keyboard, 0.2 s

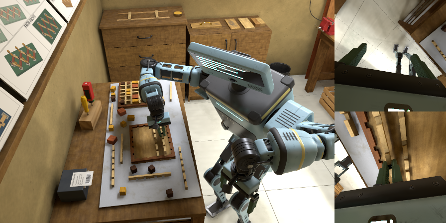R -55 992 1041, 13 99 3, -98 13 -14, 9. L 206 805 536, 0 100 0, -58 0 81, 110. Base. Camera 1057, -2 63 78, 100 3 0

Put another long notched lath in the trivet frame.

R> f3 x9
